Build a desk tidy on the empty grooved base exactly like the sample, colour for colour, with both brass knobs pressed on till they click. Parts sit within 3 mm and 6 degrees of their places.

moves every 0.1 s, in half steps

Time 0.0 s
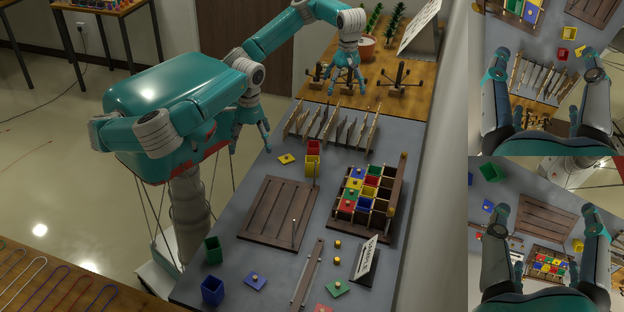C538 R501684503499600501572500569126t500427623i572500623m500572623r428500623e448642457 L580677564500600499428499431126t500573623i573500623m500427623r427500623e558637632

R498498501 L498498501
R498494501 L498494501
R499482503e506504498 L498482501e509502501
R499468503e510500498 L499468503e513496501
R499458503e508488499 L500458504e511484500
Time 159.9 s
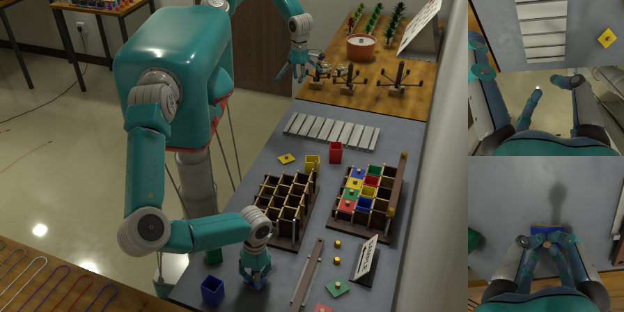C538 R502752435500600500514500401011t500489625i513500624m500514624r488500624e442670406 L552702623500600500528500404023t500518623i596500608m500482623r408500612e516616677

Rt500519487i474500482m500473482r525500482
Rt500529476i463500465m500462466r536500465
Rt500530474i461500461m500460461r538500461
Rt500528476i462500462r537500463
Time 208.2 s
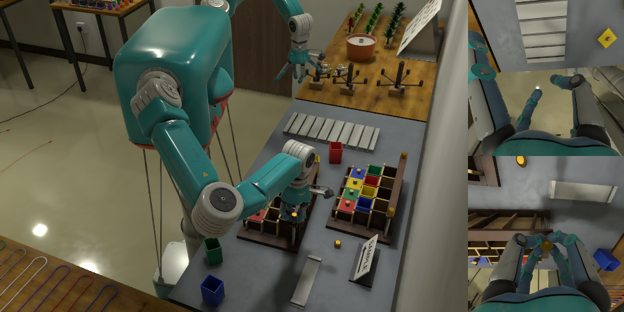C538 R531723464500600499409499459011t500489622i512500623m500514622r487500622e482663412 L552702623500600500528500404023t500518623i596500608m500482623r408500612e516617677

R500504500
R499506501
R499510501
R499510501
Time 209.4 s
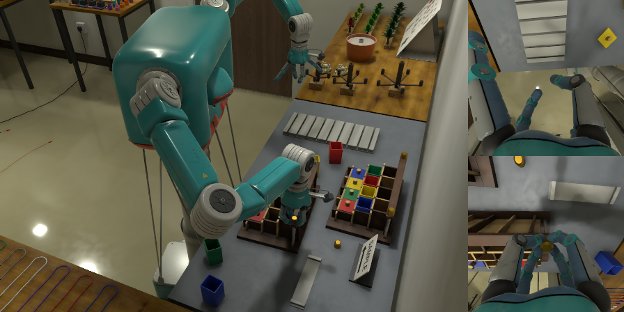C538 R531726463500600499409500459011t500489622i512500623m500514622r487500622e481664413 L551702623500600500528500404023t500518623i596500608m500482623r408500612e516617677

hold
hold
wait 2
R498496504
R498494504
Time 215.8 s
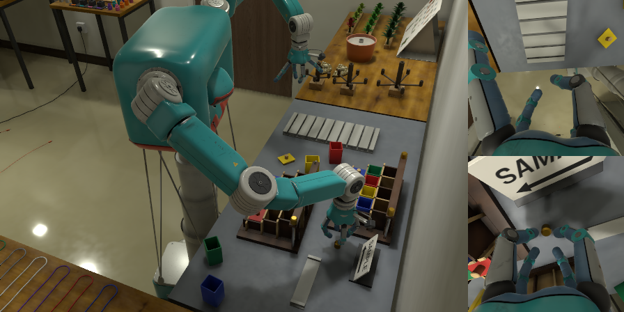C538 R565747465500600500400500502035t500476623i524500623m500524623r475500623e501673437 L552702623500600500528500404023t500518623i596500608m500482623r408500612e516617677

R499534501499502499500
R499534501
R499528501
R497518500
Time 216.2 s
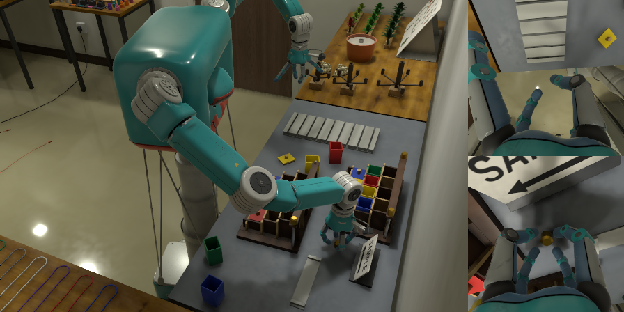C538 R565754465500600500400500503035t500476623i524500623m500524623r475500623e501676440 L552702623500600500528500404023t500518623i596500608m500482623r408500612e516617677

R499510501
hold
hold
Rt500504500i496500500m500496500r505500500
Ri495500500m500495500
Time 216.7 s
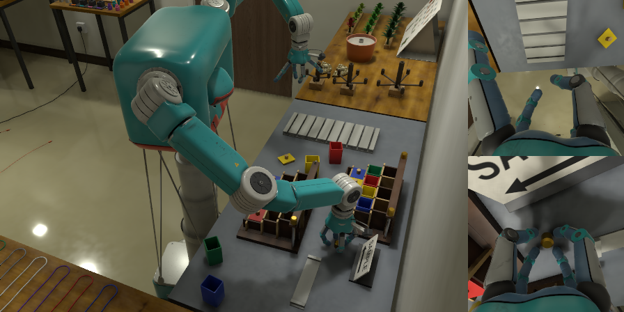C538 R565755465500600500400500503035t500476623i524500623m500524623r475500623e501677441 L552702623500600500528500404023t500518623i596500608m500482623r408500612e516617677

Rt500505500i495500500m500495500r505500500
Rt500505500i495500500m500495500r506500500
Rt500505500i495500500m500495500r505500500
Rt500505500i495500500m500495500r506500500
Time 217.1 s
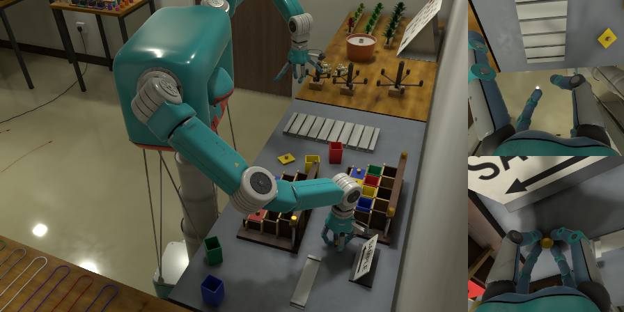C538 R565755465500600500400500503022t500483623i518500623m500518623r482500624e501677441 L552702623500600500528500404023t500518623i596500608m500482623r408500612e516617677

Rt500505500i495500500m500494500r506500500
Rt500505500i494500500m500494500r506500500
Rt500501500i498500499m500498499r502500499
Rt500512493i481500489m500481489r519500489
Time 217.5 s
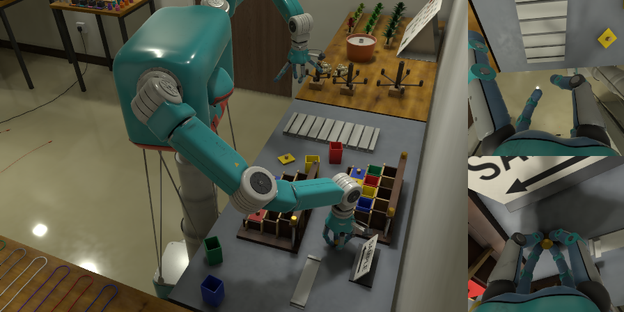C538 R565755465500600500400500503017t500485624i516500624m500515625r486500624e501677441 L552702623500600500528500404023t500518623i596500608m500482623r408500612e516616677

Rt500523484i467500474m500467474r533500474
Rt500530476i460500462m500460462r540500461
Rt500528477i461500464m500461463r538500463
Ri462500466m500462465
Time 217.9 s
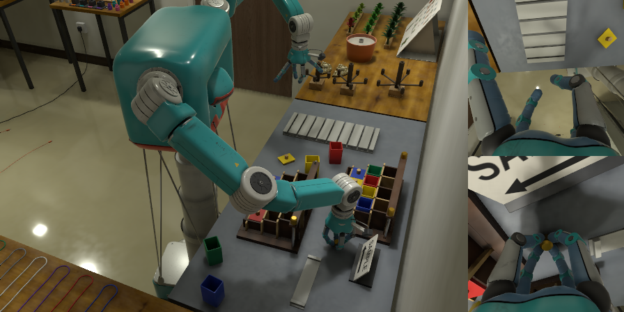C538 R565755465500600500400500503012t500488622i513500622m500513622r488500622e501677441 L552702623500600500528500404023t500518623i596500608m500482623r408500612e516617677

Rt500527479
Rr538500465
hold
hold
R499492499
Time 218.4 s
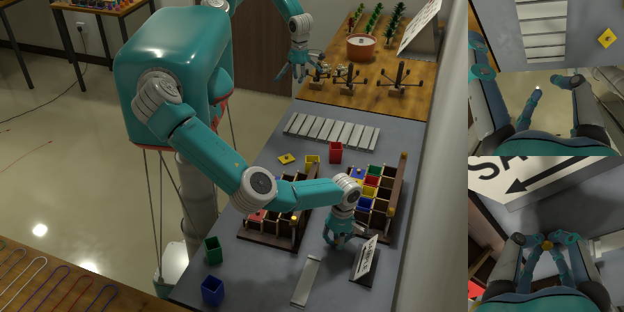C538 R565755465500600500400500503012t500488622i513500622m500513622r488500622e501677441 L552702623500600500528500404023t500518623i596500608m500482623r408500612e516617677

R499484501
R498470504
R498458513500498500500
R496442531500494500500
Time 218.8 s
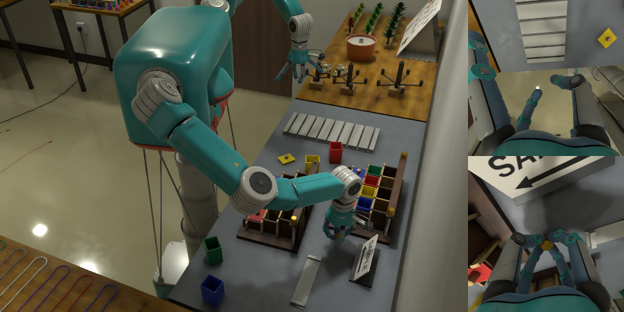C538 R565748467500600500400500501012t500488622i513500622m500513622r488500622e501675439 L552702623500600500528500404023t500518623i596500608m500482623r408500612e516617677

R490434551500490500500
R488428572500486500500
R486428587500482500500
R485432597500480500500
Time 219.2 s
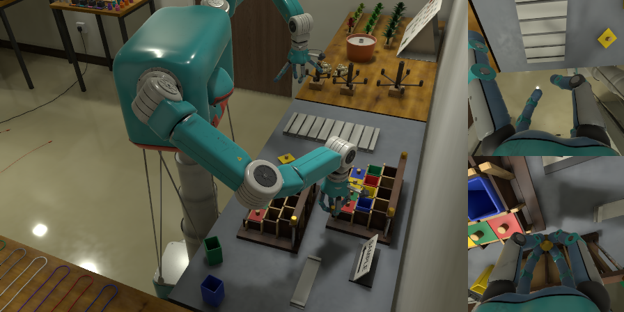C538 R562733484501600500401501489012t500488622i513500622m500513622r488500622e504670439 L552702623500600500528500404023t500518623i596500608m500482623r408500612e516617677

R483438604499480501500
R483444607499478501500
R483450607501478501500
R483458610501478501500e529494569
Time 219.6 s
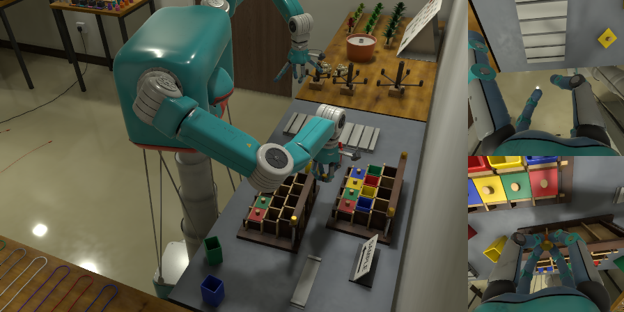C538 R559723504500600500403500475012t500488622i513500622m500513622r488500622e512667450 L552702623500600500528500404023t500518623i596500608m500482623r408500612e516617677

R483468610500478500500
R485480600500480500500
R488492578500484500500
R492502549500490500500
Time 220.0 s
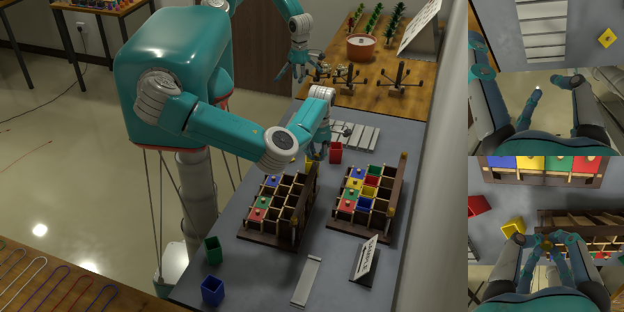C538 R555719527500600499408500460012t500488622i513500622m500513622r488500622e517665465 L552702623500600500528500404023t500518623i596500608m500482623r408500612e516617677

R494504528501494499500
R497502511
hold
hold
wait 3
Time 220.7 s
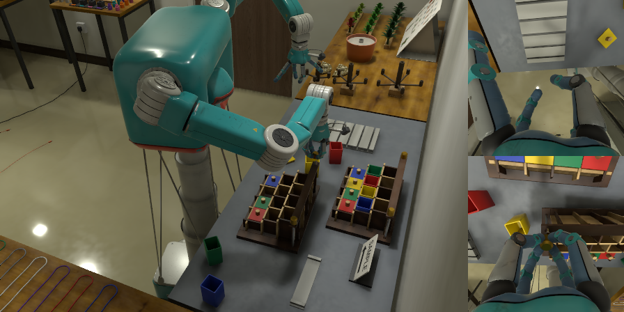C538 R555720529500600500409500459012t500488622i513500622m500513622r488500622e517666468 L552702623500600500528500404023t500518623i596500608m500482623r408500612e516617677

R500502497
R502506496501500501500
R502508496503500503500
R500506497
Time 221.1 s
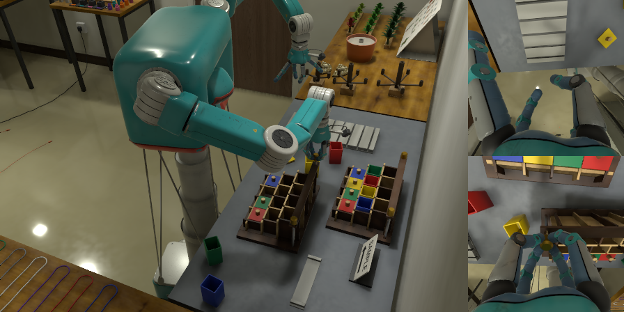C538 R555722528499600501409500459012t500488622i513500622m500513622r488500622e517666467 L552702623500600500528500404023t500518623i596500608m500482623r408500612e516617677

R499506499
R500506500
R500504500
R499502501m500462464
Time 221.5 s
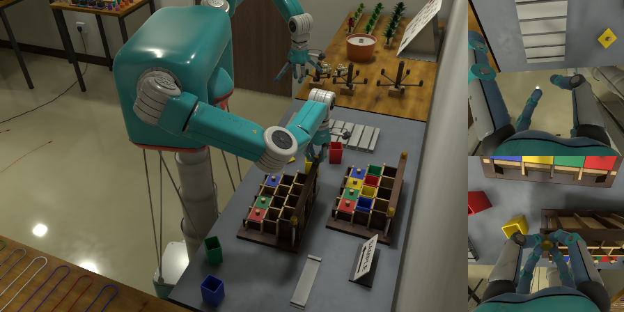C538 R556723528499600501409499459012t500488622i513500622m500513622r488500622e516667467 L552702623500600500528500404023t500518623i596500608m500482623r408500612e516617677

R497504500
R497506500
R499508501
R499508501
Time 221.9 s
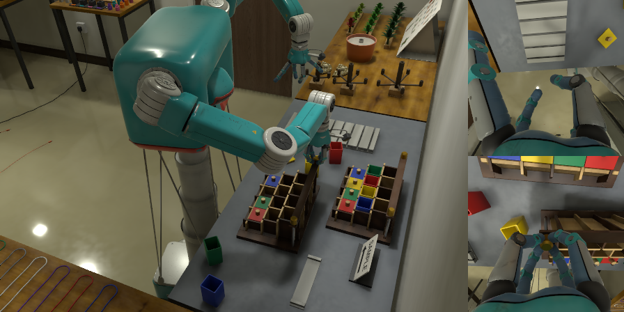C538 R556725528499600501409500459012t500488622i513500622m500513622r488500622e516668468 L552702623500600500528500404023t500518623i596500608m500482623r408500612e516617677

R499506501
R497506500
R496508501
R497512500
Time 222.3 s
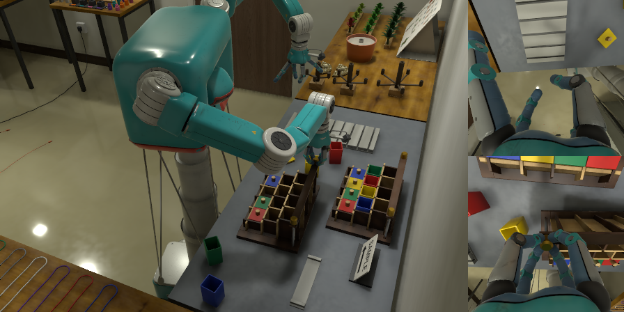C538 R556726528499600501409500459012t500488622i513500622m500513622r488500622e516668468 L551702623500600500528500404023t500518623i596500608m500482623r408500612e516616677

R497514500
hold
hold
R499498501
hold
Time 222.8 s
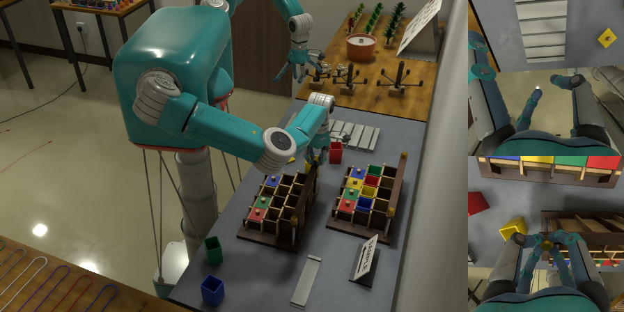C538 R556726528499600501409500459012t500488622i513500622m500513622r488500622e516668468 L551702623500600500528500404023t500518623i596500608m500482623r408500612e516617677

hold
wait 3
R497496503
R497494503
hold
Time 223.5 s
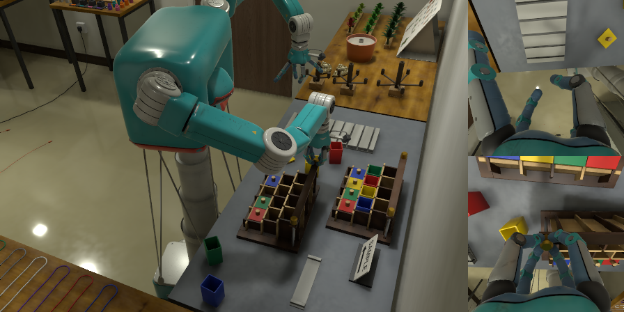C538 R556726528499600501409499459012t500488622i513500622m500513622r488500622e516668468 L552702623500600500528500404023t500518623i596500608m500482623r408500612e516617677

hold
hold
R499492501
R499490501
hold
R499490501
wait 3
R499498501
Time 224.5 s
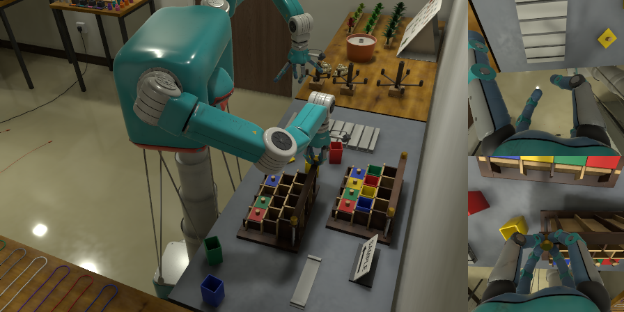C538 R556726528499600501409499459012t500488622i513500622m500513622r488500622e516668468 L552702623500600500528500404023t500518623i596500608m500482623r408500612e516616677

hold
hold
R497494500
R499496501
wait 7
Rt500523484i468501475m501467474r532501474
Rt500509495i486500493m500485492r514500492
Rt500499500i501500500m500501500r499500500
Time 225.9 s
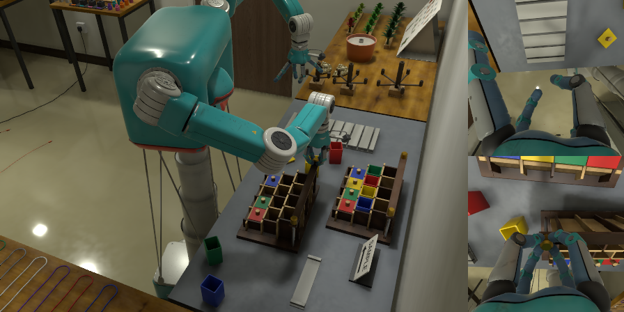C538 R556726528499600501409500459013t500487622i514500622m500514623r488500622e516668468 L552702623500600500528500404023t500518623i596500608m500482623r408500612e516617677

R499498501t500498500i502500500m500502500r498500500
Rt500497500i502500500m500502500r498500500
Rt500497500i503500500m500503500r497500500
Rt500497500r497500500
R499498499
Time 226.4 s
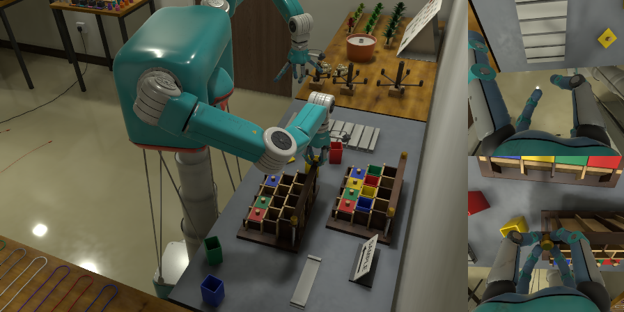C538 R556726528499600501409500459022t500483622i518500623m500518623r483500623e516668468 L552702623500600500528500404023t500518623i596500608m500482623r408500612e516617677

Rt500498500m500502500r496500500
Rt500498500i502500500m500502500
Rm500502500
Rt500498501r498500501
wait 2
R499488501t500498500i503500500m500503500r498500500
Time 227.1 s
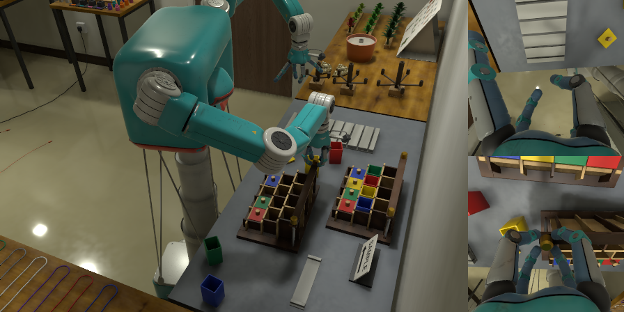C538 R556726528499600501409499459027t500479623i520500623m500520623r479500623e516668468 L552702623500600500528500404023t500518623i596500608m500482623r408500612e516617677

R497478500t500496500i505500500m500505500r496500500
R499468499i504500500
R499460499
R495456489
